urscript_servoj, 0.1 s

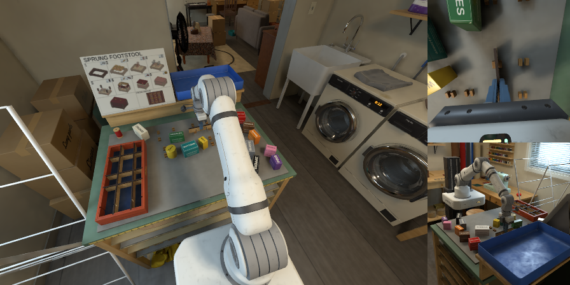R joints 2 56 69 0 55 -93, 739 -25 45, 1 0 -100, 100 1 1, 4. Torso joints 544. Base. Camera 0 126 715, 65 -20 -73, -30 -95 0
servoj([0.0380, 0.9712, 1.2038, 0.0044, 0.9599, -1.6249])
rq_move(245)
set_torso([0.544])
set_base([0.000, 0.000, 0.0000])

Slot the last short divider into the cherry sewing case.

servoj([0.0355, 0.9397, 1.2043, 0.0040, 0.9917, -1.6048])
rq_move(255)
set_base([0.000, 0.000, -0.0002])
